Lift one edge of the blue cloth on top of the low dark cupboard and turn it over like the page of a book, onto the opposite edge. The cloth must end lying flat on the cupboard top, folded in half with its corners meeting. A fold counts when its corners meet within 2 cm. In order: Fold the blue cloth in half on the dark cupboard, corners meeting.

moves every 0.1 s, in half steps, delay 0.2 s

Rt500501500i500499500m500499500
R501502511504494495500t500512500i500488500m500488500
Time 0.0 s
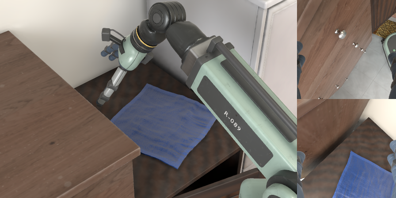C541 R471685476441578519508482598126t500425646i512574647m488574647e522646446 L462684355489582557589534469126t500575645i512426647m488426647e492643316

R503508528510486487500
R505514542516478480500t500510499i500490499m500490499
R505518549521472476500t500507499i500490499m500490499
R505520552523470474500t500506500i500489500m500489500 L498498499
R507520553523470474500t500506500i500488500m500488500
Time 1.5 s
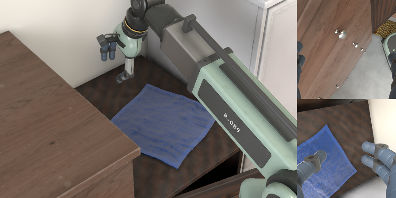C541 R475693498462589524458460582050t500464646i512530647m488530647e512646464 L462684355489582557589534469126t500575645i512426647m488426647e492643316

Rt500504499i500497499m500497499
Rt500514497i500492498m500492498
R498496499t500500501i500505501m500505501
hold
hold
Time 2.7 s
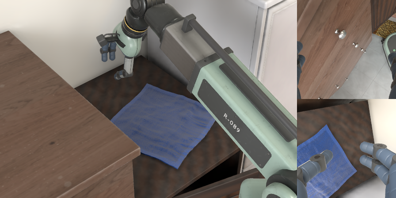C541 R474695499463590523456461581042t500470646i512528646m488528646e510647467 L462684355489582557589534469126t500575645i512426647m488426647e492643316

R503600558490466474500
R502602560489464471500
R503602561489464471500
R503602561491464473500
R504596554490468474500
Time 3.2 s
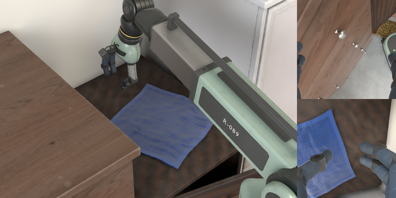C541 R475714510476597510433476570042t500470646i512528646m488528646e502660486 L462684355489582557589534469126t500575645i512426647m488426647e492643316

R501590544493470477500
R501576528493474479500
R499562514495480483500
R499540504
R498518499499494494500
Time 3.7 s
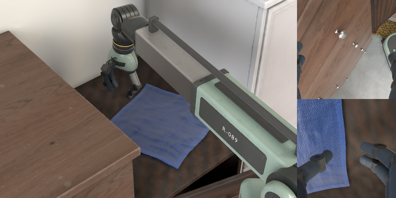C541 R476734520492600500416494554042t500470646i512528646m488528646e494674499 L462684355489582557589534469126t500575645i512426647m488426647e492643316

hold
hold
R500498500
hold
R502508501
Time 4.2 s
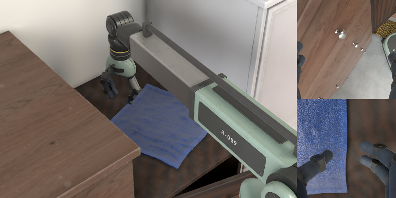C541 R476737520496600499414497551042t500470646i512528646m488528646e492676500 L462684355489582557589534469126t500575645i512426647m488426647e492643316

R503524505
R503536505
R502540504
R502534501
R500524500
R500514500
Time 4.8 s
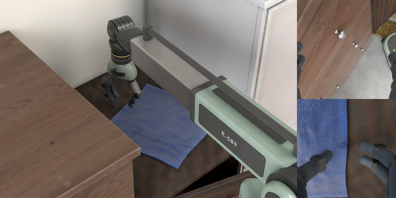C541 R477743521496600499414497551042t500470646i512528646m488528646e493682501 L462684355489582557589534469126t500575645i512426647m488426647e492643316

R500510497
R500510497
R500510497
R500508500
R500508500
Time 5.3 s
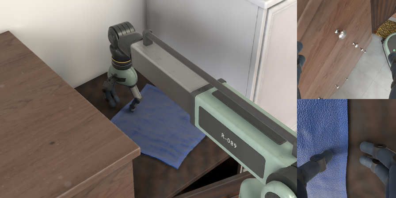C541 R477747521496600499414497551042t500470646i512528646m488528646e493684500 L462684355489582557589534469126t500575645i512426647m488426647e492643316

R500508500t500503499i500499500m500499500
R502510497t500509498i500494499m500494499
R504508498t500505500i500496500m500496500
R504506498t500499500i500500501m500500501
R504506498t500504500i500497500m500497500
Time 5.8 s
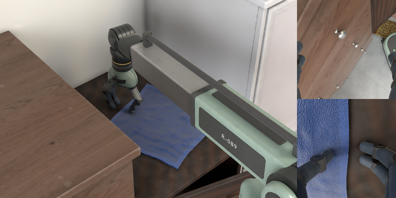C541 R477748520496600499414497551035t500474644i512526646m488526646e493685500 L462684355489582557589534469126t500575645i512426647m488426647e492643316

R505506497t500502501i500496500m500496500
R505504497i500495500m500495500
R505504497t500502501i500496500m500496500
Rt500502501i500496500m500496500
R505504497t500502501i500495500m500495500
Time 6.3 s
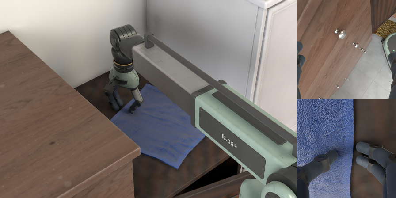C541 R478748520497600499414498551026t500478644i512521646m488521646e494685500 L462684355489582557589534469126t500575645i512426647m488426647e492644316

R505504497t500502501
R505506497t500503501i500495500m500495500
R504506498502500501500i500495500m500495500
Rt500503501i500495500m500495500
Rt500503501i500495500m500495500
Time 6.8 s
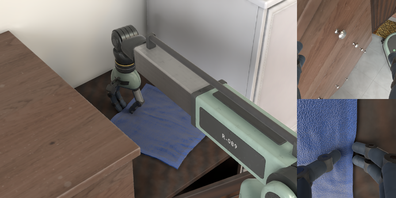C541 R479748519496600499414497551015t500484644i512515647m488515647e495685499 L462684355489582557589534469126t500575645i512426647m488426647e492643316

R500508500t500503501i500495500m500495500
Rt500498501i500495500m500495500
R497506500i500495500m500495500
Ri500494500m500494500
Ri500493499m500494499
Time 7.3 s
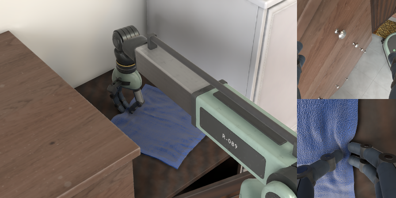C541 R480748519496600499414497551006t500486645i512510647m488509647e496685498 L462684355489582557589534469126t500575645i512426647m488426647e492643316

R500508500i500493499m500494499
Rt500503499i500495497m500496498
R500506500t500511496i500491495m500491496
Rt500517493i500486493m500487493
Rt500518492i500486493m500486493
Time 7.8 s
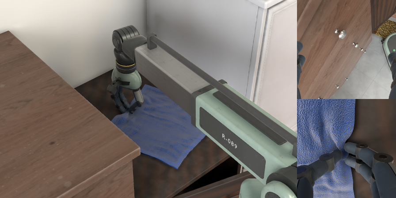C541 R480748519496600500414497551002t500485645i512504647m488504647e496685498 L462684355489582557589534469126t500575645i512426647m488426647e492643316

R497506500
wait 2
R509486495502500504500
R521472489504500508500
R535460482507500511500
R545454475509500512500
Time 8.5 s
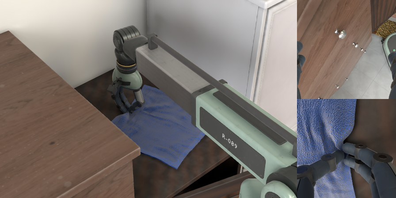C541 R481747518495600500414495551000t500488644i512502646m488503646e498684497 L462684356489582557589534469126t500575645i512426647m488426647e492644316

R561454464510500513500
R572458457512500514500
R580462453512500514500
R576466455510500513500
R553476468
